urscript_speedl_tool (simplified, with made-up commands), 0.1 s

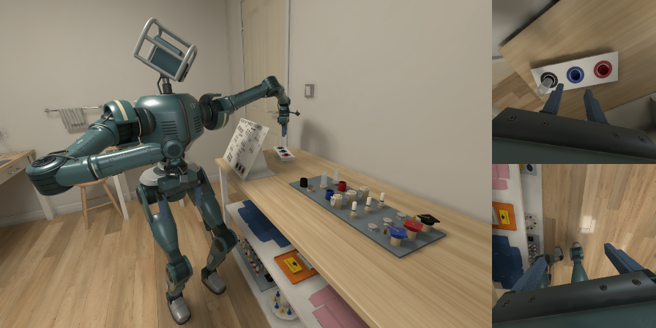R -223 376 624, 0 100 0, -73 0 -69, 110. L 242 336 1468, 0 100 0, -35 0 -94, 40. Base. Camera 484, -2 34 94, 100 5 0

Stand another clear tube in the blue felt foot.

right: speedl(in_tool([0.000, 0.000, 0.000, 0.00, 0.00, 0.00]), a=5)
right: rq_move(0)
left: speedl(in_tool([0.138, 0.231, 0.004, 0.00, 0.00, 0.00]), a=5)
left: rq_move(163)
set_base([0.000, 0.000, 0.00])
